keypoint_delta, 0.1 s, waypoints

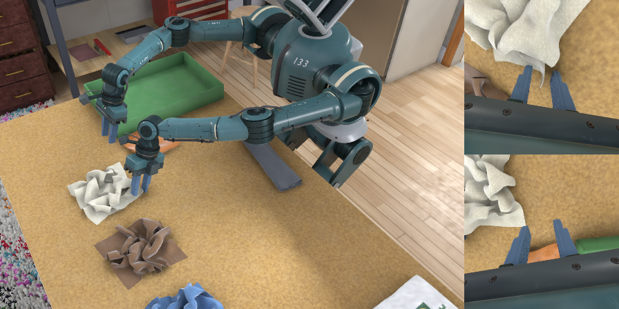R -386 907 1041, -23 95 -19, -65 0 76, 36. L -271 974 874, -25 93 -28, 62 37 69, 29. Base. Camera 999, 0 69 73, 100 -1 0

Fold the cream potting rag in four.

R500500500500500500500500500 L500499500498498497504502504 B499500500
